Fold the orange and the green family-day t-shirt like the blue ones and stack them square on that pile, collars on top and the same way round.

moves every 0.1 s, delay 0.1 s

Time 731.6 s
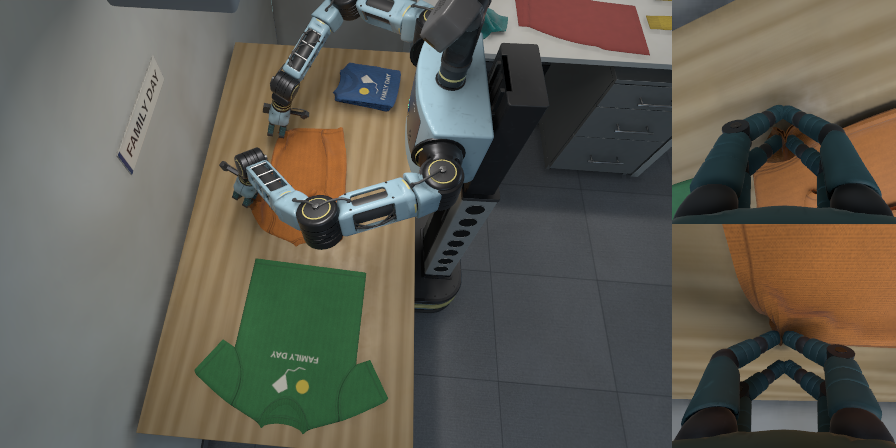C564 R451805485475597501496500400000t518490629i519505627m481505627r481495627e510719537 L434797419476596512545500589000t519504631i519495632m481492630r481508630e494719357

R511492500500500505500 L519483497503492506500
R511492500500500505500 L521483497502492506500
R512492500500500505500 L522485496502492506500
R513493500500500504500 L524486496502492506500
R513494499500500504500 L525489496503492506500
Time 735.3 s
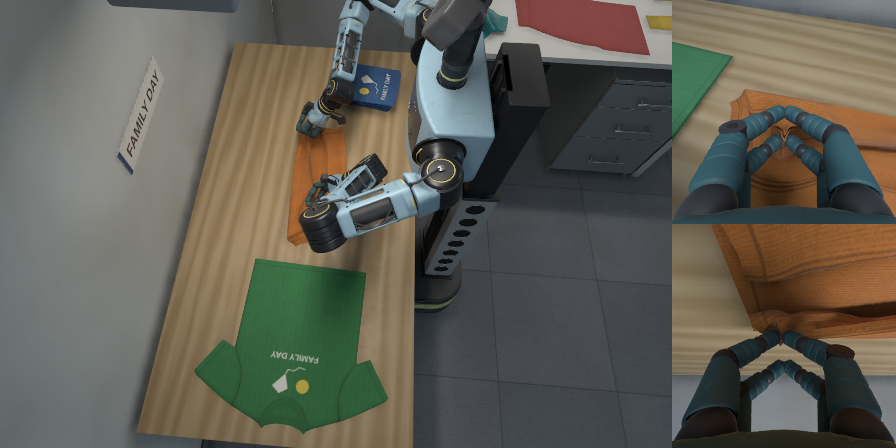C564 R474802485446584502496500400000t518490629i519506628m481506628r481495628e523722549 L484798412425564487483500599000t519508630i519493631m481491630r481509630e495728359

Rt500509496i500488494m500489495r500511495 Lm500496501
Rt500507498i500491497m500492497r500508497 Lm500499500r500501500
Rt500506498i500492497m500493497r500506497 Lt500505500i500495500m500496500r500505500
Rt500503499i500497499m500497499r500502499 Li500495500m500496500
Rt500497500i500505501m500505501r500495501 Lr500504500
Rt500493501i500511502m500510502r500489502
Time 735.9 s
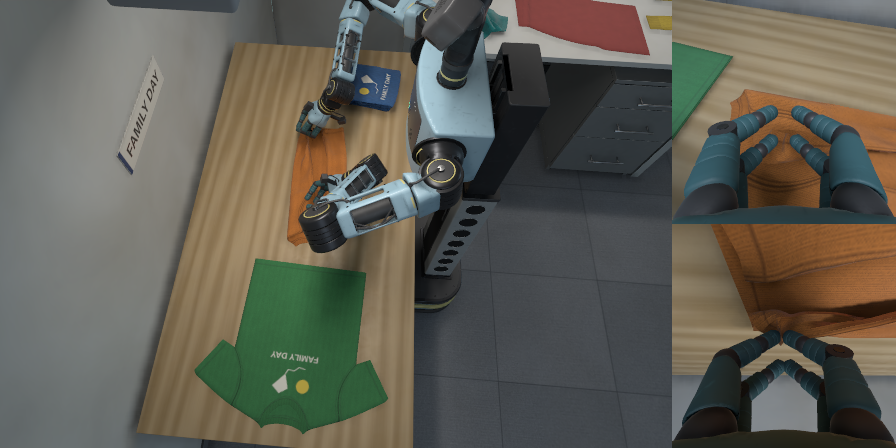C564 R474802485446584502496500400000t518490630i519506629m481506628r481494629e523722549 L484798412425565487483500599015t519516631i519485631m481485631r481516631e495728359

Rt500493501i500512502m500510502r500490502
Rt500495501i500508502m500508502
Rt500496501i500506501m500507501r500494501 Lt500504500i500495500m500495500r500505500
hold
Rt500498500m500503500 Lr500504500
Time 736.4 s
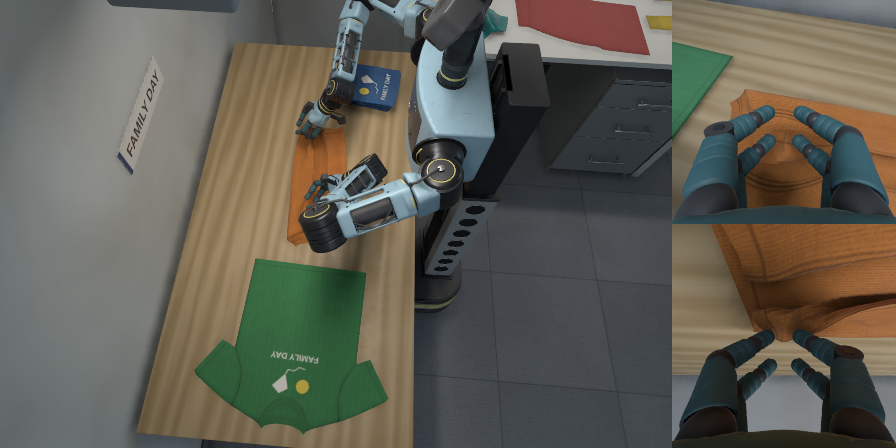C564 R474802485446584502496500400019t518482631i519517631m481517631r481483631e523722549 L484798412425565487483500599020t519518631i519482631m481482631r481518631e495728359

hold
Lt500502500i500498500m500498500r500502500
R500497500500500496500 L500496499501500495500r500501500
R500495500500500493500 L498494499502500490500t500502500i500498500m500498500r500502500
R499492501500500490500 L497491499503500486500
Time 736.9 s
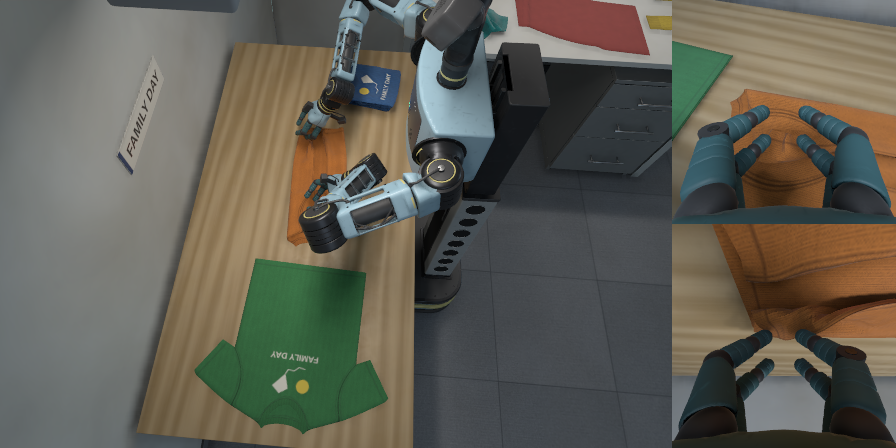C564 R474802485447585502496500400023t518480631i519520631m481520631r481481631e523722549 L484797412426566487483500599030t519523631i519477631m481477631r481523631e495728358

R499492501500500488500 L496492499503500484500t500502500i500498500m500498500r500502500
R500492502500500487500 L495492500503500483500
R500493502499500487500t500501500i500498500m500499500r500501500 L494493500503500483500
R499494502499500487500i500499500r500501500e495488497 L493495500503500483500i500499500m500499500r500501500
R498495502499500486500 L492496500504500482500
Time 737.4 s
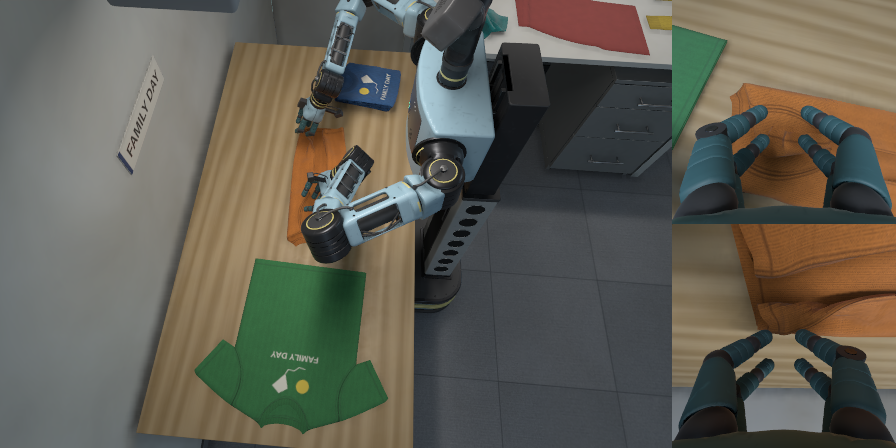C564 R474800486462592502496500400022t518481631i519519631m481519631r481481631e522718549 L482795412443581490483500599034t519525631i519475631m481475631r481525631e497721350

R497495502500500485500t500504499i500494498m500494498r500506498 L490498500504501481500
R496495503500500485500t500501500i500499500m500499500r500501500 L487498500504501480500
R496496503500500484500t500504499i500493498m500495498r500506498 L486498501504501480500
R496497504499500484500t500499501i500501501m500502501r500498501 L486498501504501479500
R497497504499500484500t500503499i500494498m500495499r500505499 L488498501504501479500
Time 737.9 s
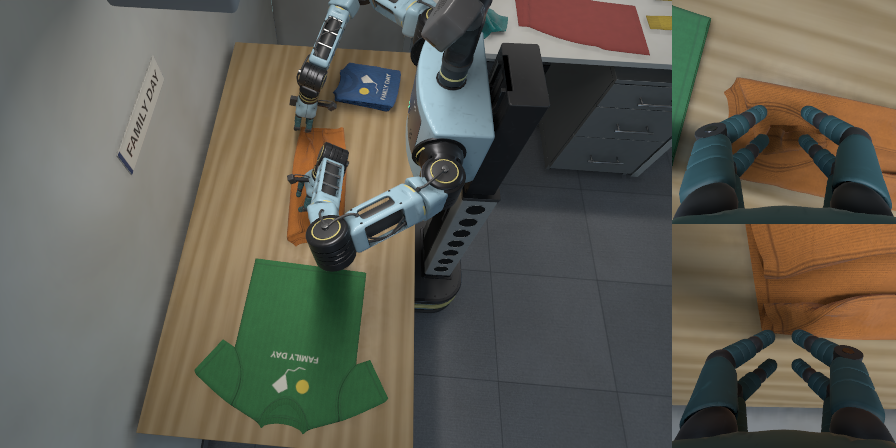C564 R473798487481598501496501400014t518484630i519515630m481516630r481485630e520714547 L478795413466594494484501599034t519525631i519475631m481475631r481525631e499717344

R498498503499500484500t500500501i500501501m500500501r500499501 L490499501504501479500
R499499503499500484500t500504499i500494499m500495499r500505499 L493500501504501479500
R499500503499500484500t500500501i500502501m500500501r500499501 L494502501504501478500
R500501503499500484500t500503499i500495499m500495499r500505499 L495504501503502478500
R501502502499500484500t500499501i500502501m500502501r500498501 L496506501503502478500
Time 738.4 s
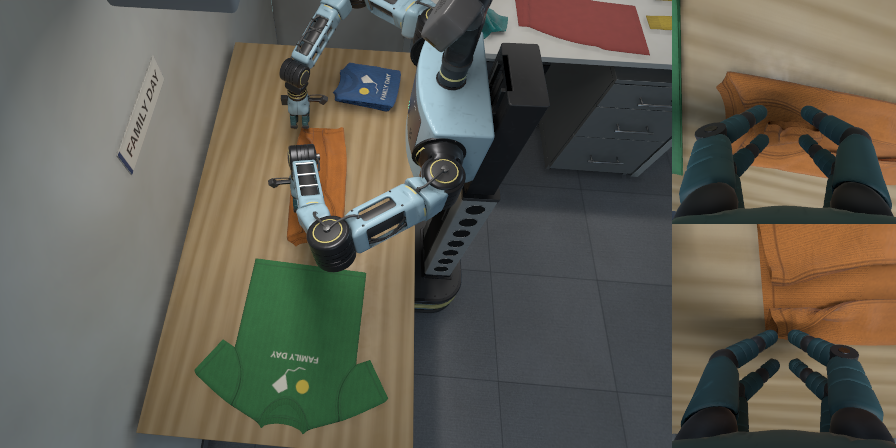C564 R472798489504600500496500400010t518486631i519512630m481513630r481487630e516715544 L475795413495600499485500599034t519525631i519475631m481475631r481525631e500717344

R501503502499500484500t500503499i500496499m500497499r500504499 L497507501503502478500
R502503502500500485500t500500501i500503501m500502501r500498501 L498508501504502479500
R502502501500500489500 L499506501503501485500
hold
Rt500499500
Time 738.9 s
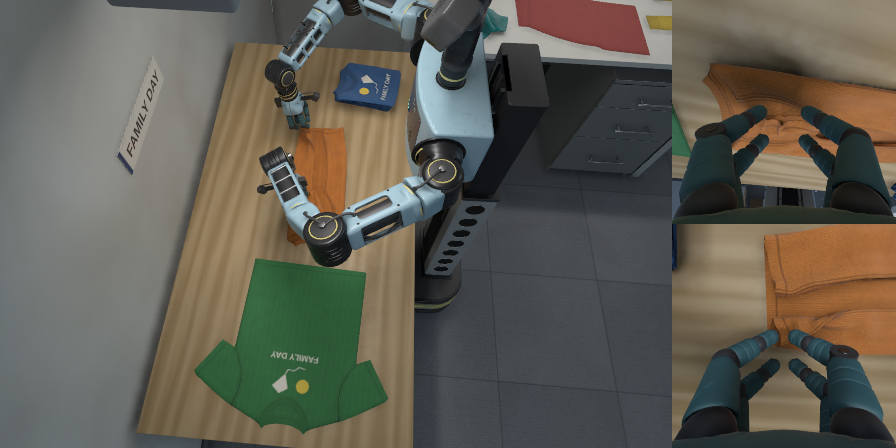C564 R472799489523597499496500400010t518487631i519513631m481513631r481487631e512717539 L474798414522597503488500599034t519525631i519475631m481475631r481525631e498721348

L502499500500500499500
hold
hold
hold
R498503499500500497500 L502504501500500497500
R495506498500500494500 L505507503501501494500
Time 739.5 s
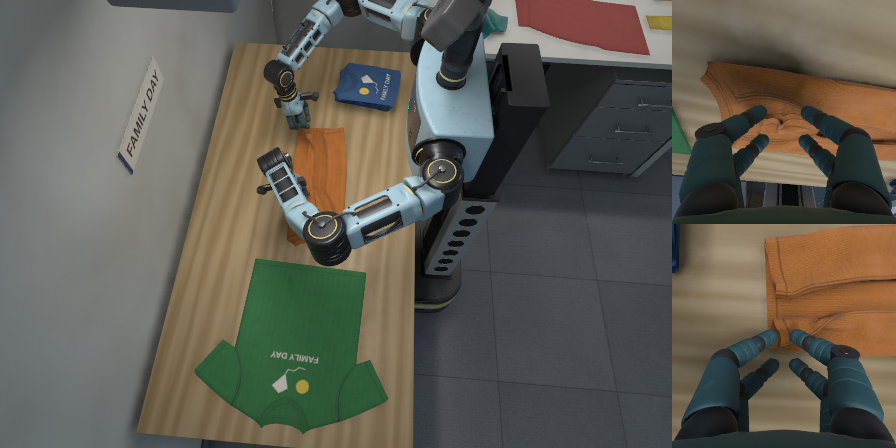C564 R473799490524597499496500400011t518486631i519514631m481514631r481487631e512717538 L474798414524597503488500599034t519525631i519475631m481475631r481525631e497721349

R494508497500500492500 L506510504501501492500
R494509497500500491500e487508479 L507511504501501491500
R497508496500500492500 L507511503501501491500
R499507497500500493500 L507510502501501492500
R501507498500500495500 L507509501501501494500
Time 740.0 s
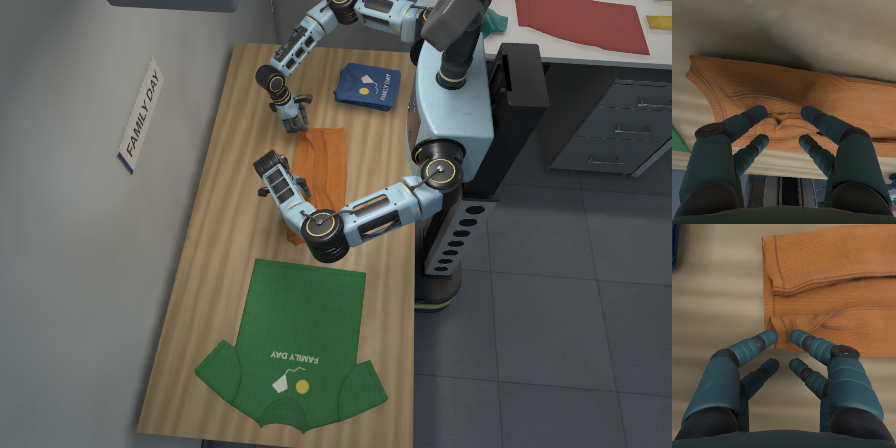C564 R471802489534594499496500400011t518486631i519514631m481514631r481487631e508720532 L476801415534594503489500599034t519525631i519475631m481475631r481525631e496724352

R503506499500500496500 L506508500501500495500
R505506500500500497500 L506507500501500496500
R506505500500500497500 L507506500500500496500
R508503500 L509504500
R509502499 L511503500
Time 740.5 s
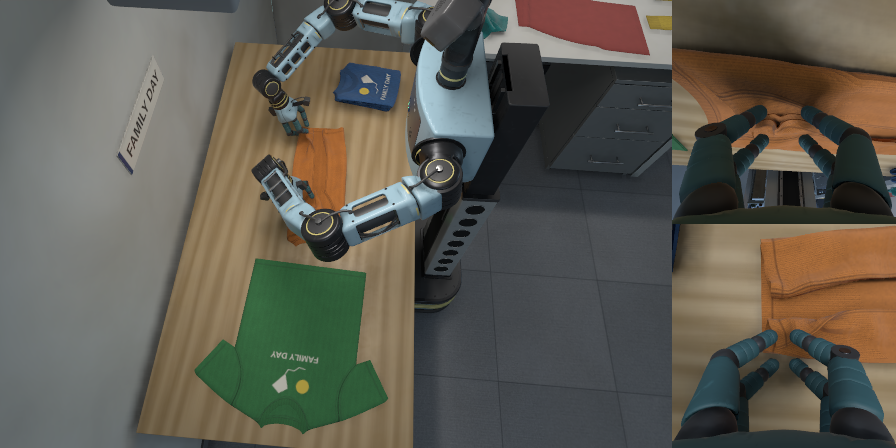C564 R471805488540592499496500400011t518486631i519514631m481514631r481487631e507722530 L478805415541591504490500599034t519525631i519475631m481475631r481525631e496727354

R511501499 L515502500
R512501499 L517501501
R512501500 L519500502
R513501500 L519500502
R512501500 L519500501
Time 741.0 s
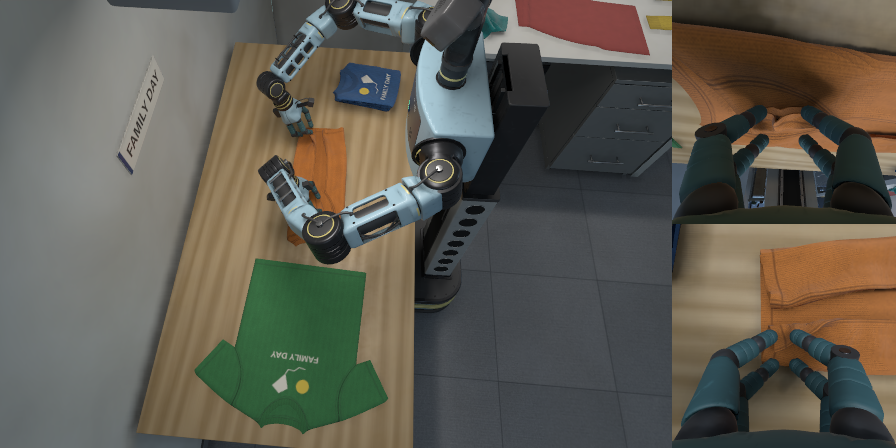C564 R475806488541591499496501400011t518486631i519514631m481514631r481487631e508723531 L483806416542591504490500599034t519525631i519475631m481475631r481525631e497728352

R512501500 L519500501e502497494
R512501500 L519500501
R512501500 L518499502
R512501500 L518499502
R512501500 L518499502
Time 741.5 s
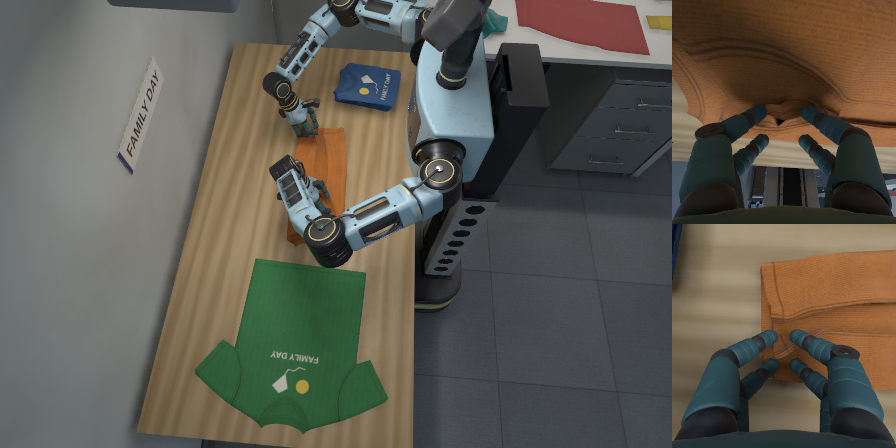C564 R480806488541591499496501400011t518486631i519514631m481514631r481487631e509723534 L491806416542591504490500599034t519525631i519475631m481475631r481525631e498727350

R512501500 L518499501501500501500
R512501500e502498503 L518499501
R512500500e502497504 L519499501500500501500
R512500500e503496505 L519499502500500501500
R513500500499500501500 L519499502500500501500
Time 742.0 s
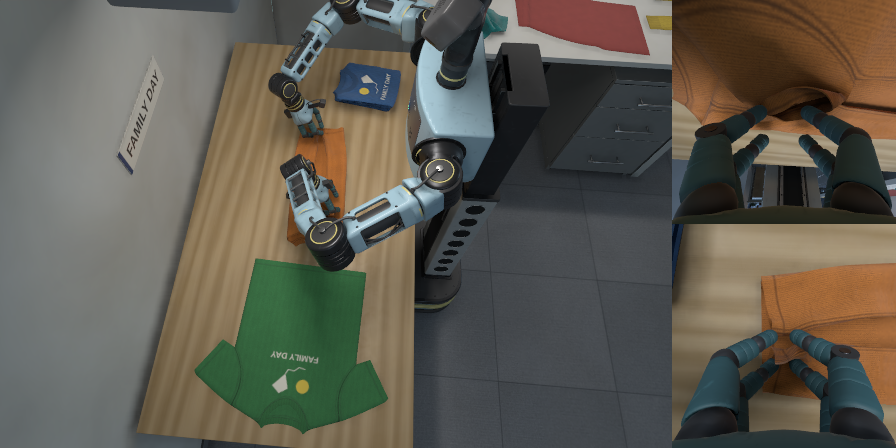C564 R484807488541591499496501400011t518486631i519514631m481514631r481487631e511722536 L497806417541591504490500599034t519525631i519475631m481475631r481525631e499727348

R513500500499500502500 L519498502500500502500
R514500500500500502500 L519498501500500502500
R514500500500500503500t500499500i500501500m500501500r500498500 L519498501500500503500
R514498500500500504500 L518497501500501504500
R513496500500500506500t500497500i500504500m500504500r500496500 L517495501499502506500
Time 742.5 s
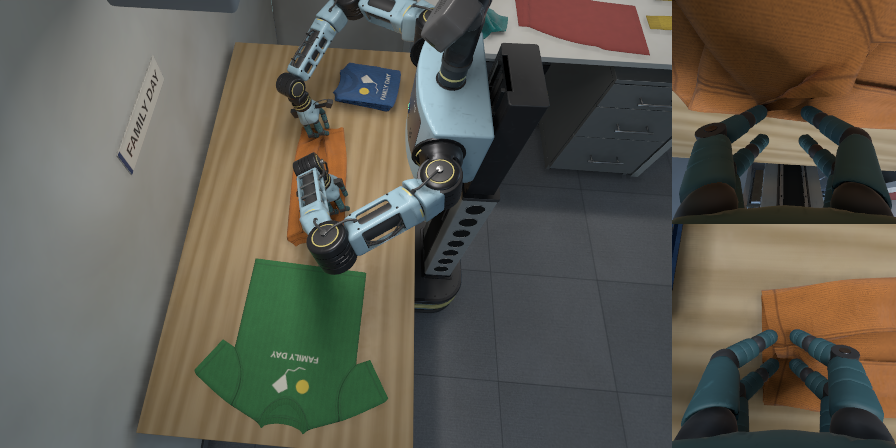C564 R489807488538592498496500400012t518486631i519514631m481514631r481486631e513721540 L505805418538592504490500599034t519525631i519475631m481475631r481525631e500727346

R513491499500500508500i500503500m500503500r500497500 L516491500499503508500
R513486499501500510500t500496500i500505500m500505500r500496500 L515487498499504510500
R513479498501500511500t500497500r500497500 L514482496499504511500e500483495
R512476498501500511500 L513480495499504512500e500482496
R509481498500500508500 L509484496e500487498
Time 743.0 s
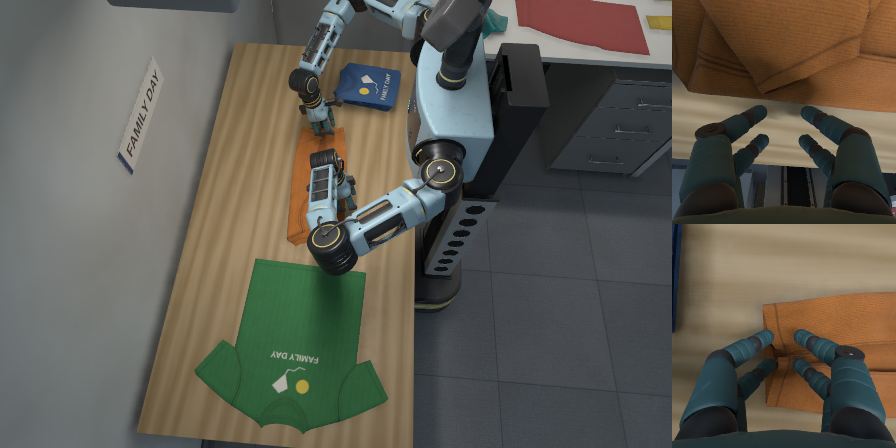C564 R493804488528596499496500400021t518481631i519519631m481519631r481482631e518718545 L510802418528596502494500600034t519525631i519475631m481475631r481525631e500724344

R506489499 L506490498500502505500
L502496499
hold
hold
hold
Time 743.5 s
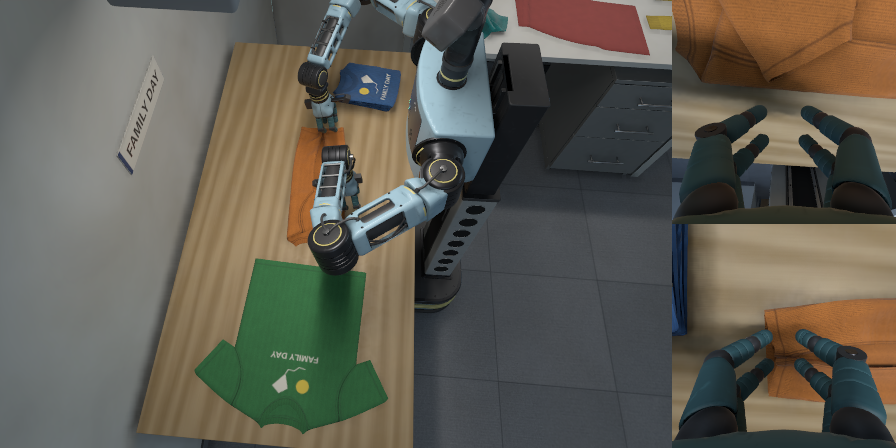C564 R495799488521598499496500400023t518481631i519520631m481520631r481481631e521715548 L512798417520598501496500600034t519525631i519475631m481475631r481525631e500720343

R500495502498500503500t500498500i500502500m500502500r500498500 L494496502500501502500
R498491505496500507500t500496500i500504500m500504500r500496500 L487492504499502504500
R496487508494501509500 L480489508499502505500
R495486510493501510500t500496500i500504500m500504500r500495500 L477489512499502506500
R493485511492501510500t500497500m500503500 L475490515500502506500
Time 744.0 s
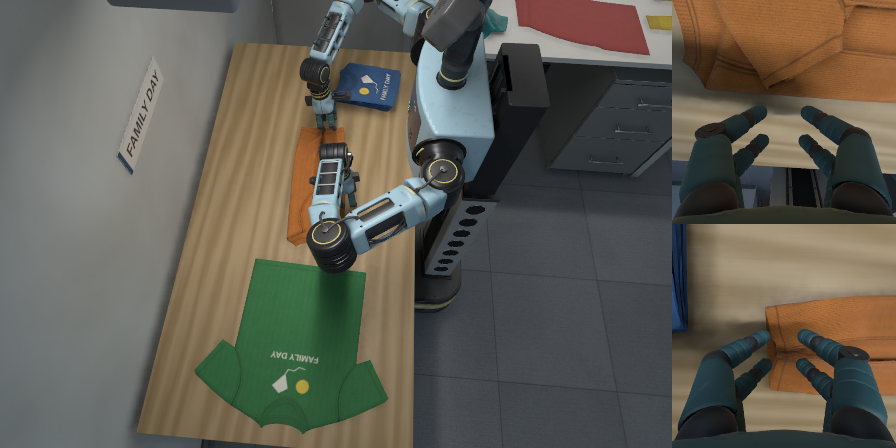C564 R495797489516599496496496400029t518478631i519523631m481522631r481478631e524714551 L509796418518598500498500600034t519525631i519475631m481475631r481525631e499719345

R492485512492501510500t500496500i500504500m500504500r500495500 L474492518500502507500
R490484515491501508500r500497500 L472494522500502506500
R488484518491501506500t500495500i500505500m500505500r500496500 L471495526500502506500
R486483521490500504500r500497500 L469496532501501505500
R484483523489500504500t500495500i500505500m500505500r500495500 L468496537501501505500
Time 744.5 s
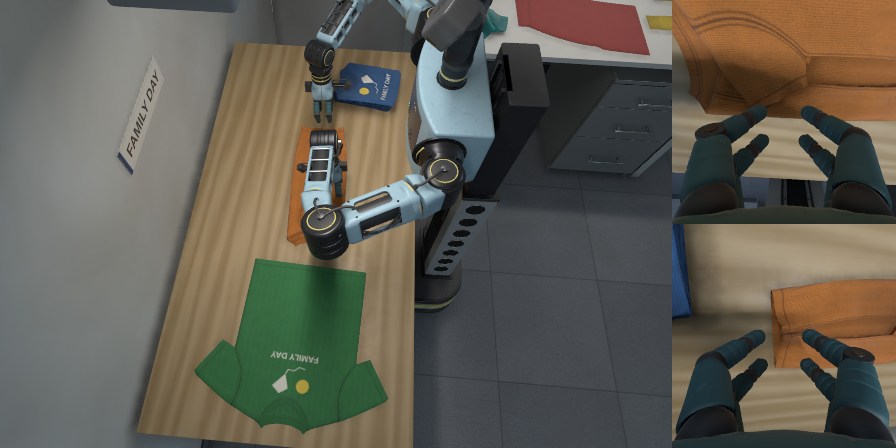C564 R491791494504599484495484401039t518472631i519527631m481527631r481472631e536713558 L498793425510599499501501600034t519525631i519475631m481475631r481525631e495718352

R483484524489500504500 L469498540501501505500
R483486524489501504500t500495500i500505500m500505500r500495500 L470498541501501505500
R484489522490501503500r500496500 L472500540501501504500
R484491520490501502500t500495500i500506500m500506500r500494500 L474501538501501504500
R485492518490500501500m500504500r500496500 L476504537501501503500
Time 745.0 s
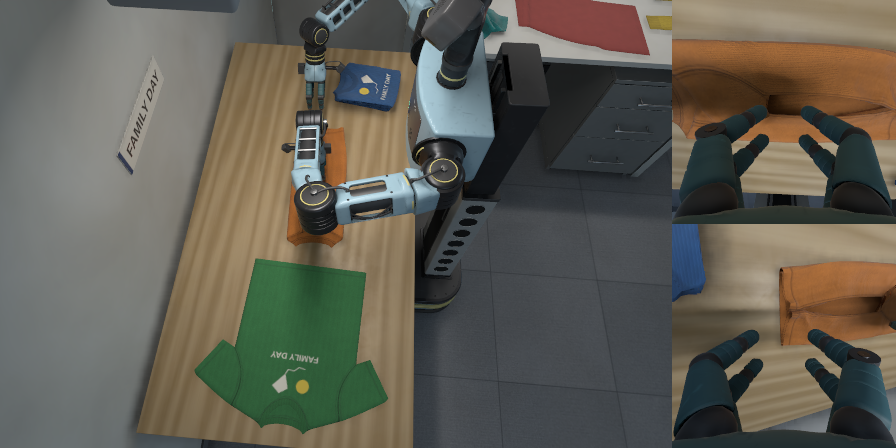C564 R484785503499595470496470405051t518466631i519533631m481533631r481467631e545714562 L485792441504600499502501600034t519525631i519475631m481475631r481525631e491718367

R485493517490500501500t500495500i500506500m500506500r500494500 L478506536501501503500
R486495516489500501500i500504500m500504500r500496500 L480509535501502503500
R487497515490500501500 L482510533
R491497511 L488508523
R495498506496500500500 L494505513
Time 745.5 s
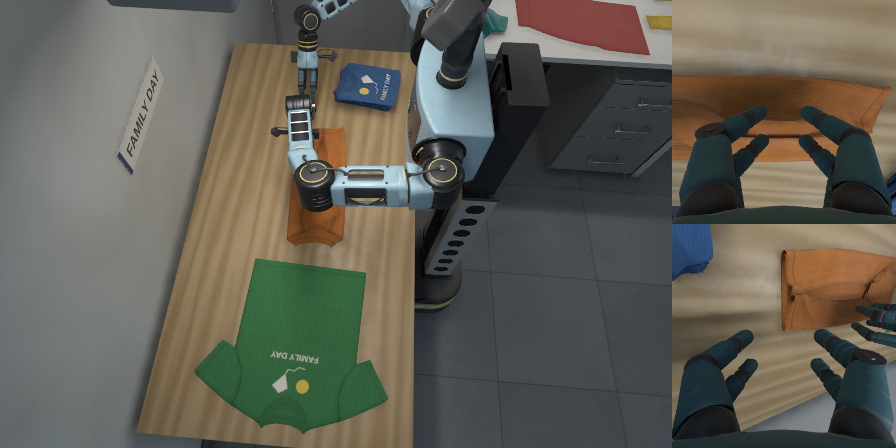C564 R478783510498590456497456410063t518460631i519539631m481539631r481461631e547714563 L476795455501600500504500600034t519525631i519475631m481475631r481525631e491721382

hold
R501499499
L501500499500500501500
hold
hold
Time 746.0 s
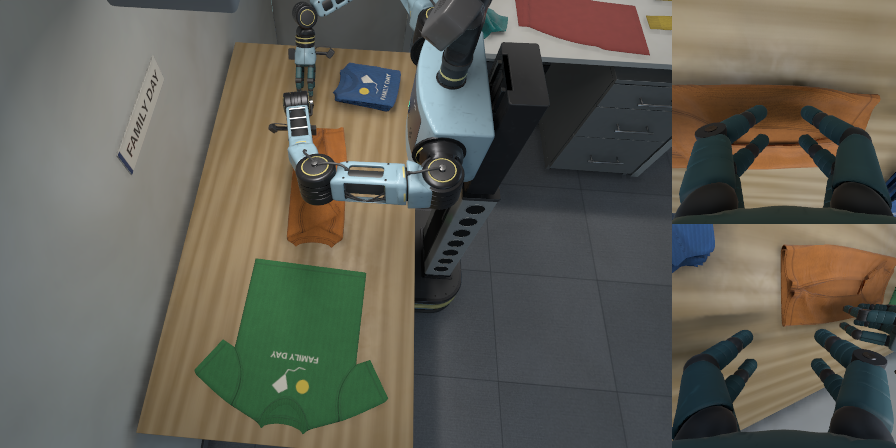C564 R476782511498588453497453412063t518460631i519540631m481540631r481460631e547714563 L474796459501600500504500600034t519525631i519475631m481475631r481525631e491722386

B498496500
B492486500
B485472500
B478460500
B475453500
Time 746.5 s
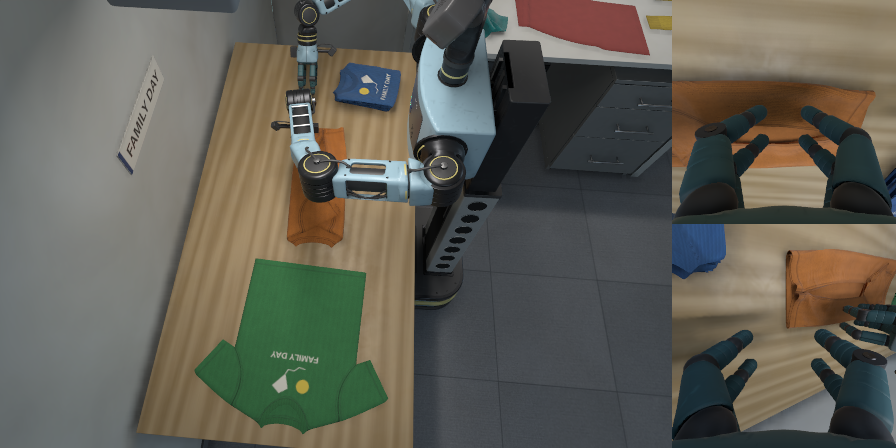C564 R479782515498589454496454412063t518460631i519540631m481540631r481460631e551714568 L477796463500600500504500600034t519525631i519475631m481475631r481525631e494722392

B475453500
B478460500
B485472500
B493487500
hold
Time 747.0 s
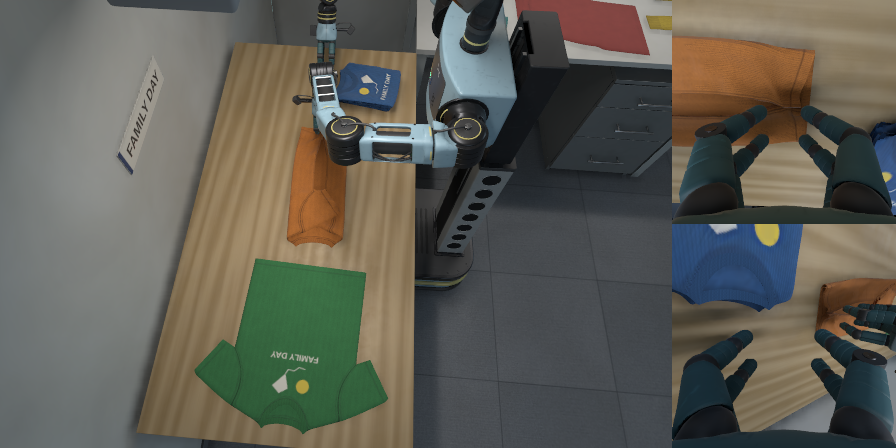C564 R493783539498588452497452412063t518460631i519540631m481540631r481460631e563714588 L491796486500600499504501600034t519525631i519475631m481475631r481525631e507722412

L499500496
hold
hold
hold
hold
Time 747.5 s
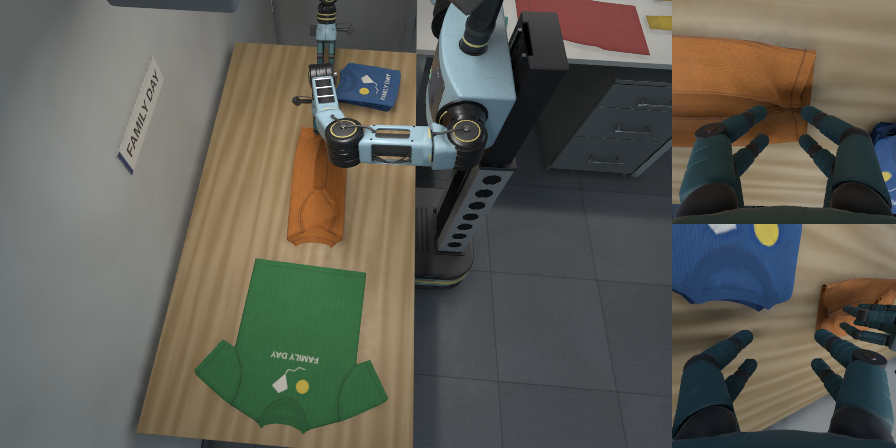C564 R493783538498588453497453412063t518460631i519540631m481540631r481460631e564714589 L490796485500600500504500600034t519525631i519475631m481475631r481525631e507722413

hold
hold
L500504499
L500508501
L499513502
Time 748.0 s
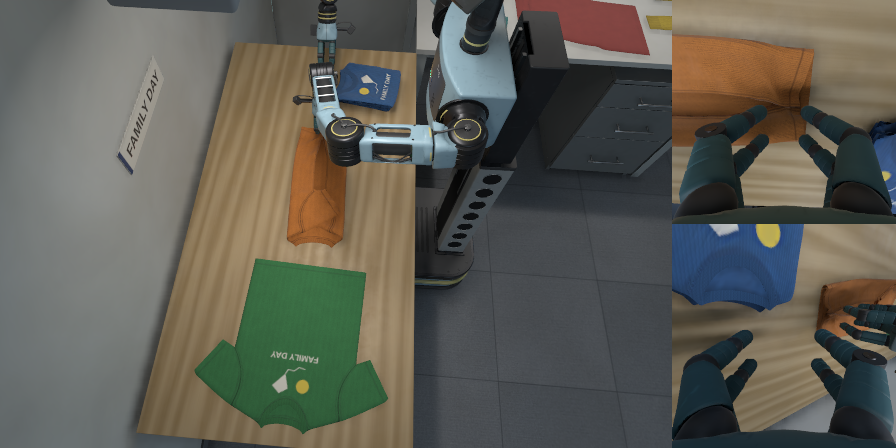C564 R493783538498588453497453412063t518460631i519540631m481540631r481460631e564714589 L491796485500600500504500600034t519525631i519475631m481475631r481525631e508722413

L498516502
L498519501
L499520501
L500521500
L500520499
